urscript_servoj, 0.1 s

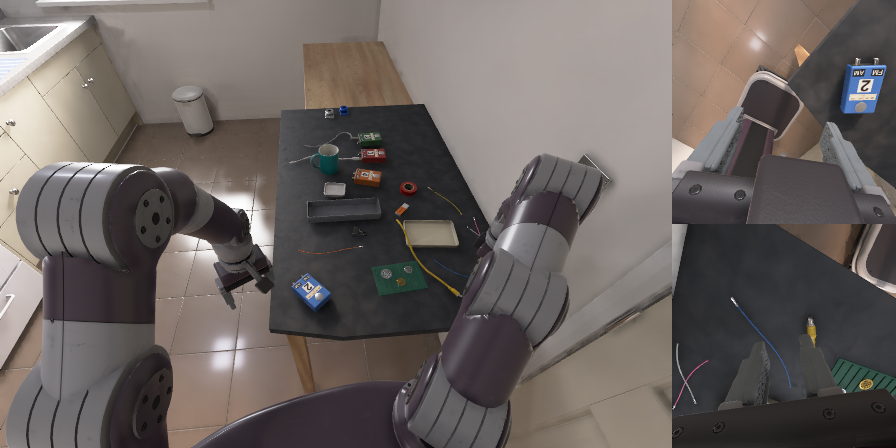R joints 48 48 12 86 0 35 -75, 364 -525 105, -1 1 -100, -46 89 1, 34. L joints -19 30 5 114 -1 32 38, 409 72 194, -1 2 -100, 32 -95 -2, 84. Torso joints 778. Base. Camera 19 -23 832, 63 -17 -75, -26 -97 0
servoj([0.8337, 0.8427, 0.2120, 1.4952, -0.0082, 0.6029, -1.3045]) # right
rq_move(163) # right
servoj([-0.3266, 0.5182, 0.0872, 1.9843, -0.0203, 0.5667, 0.6718]) # left
rq_move(27) # left
set_torso([0.778])
set_base([0.000, 0.000, 0.0000])

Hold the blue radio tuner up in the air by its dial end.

servoj([0.8272, 0.8542, 0.2115, 1.4840, -0.0028, 0.5998, -1.3165]) # right
servoj([-0.4181, 0.6288, 0.0897, 1.8709, -0.0041, 0.5594, 0.8107]) # left
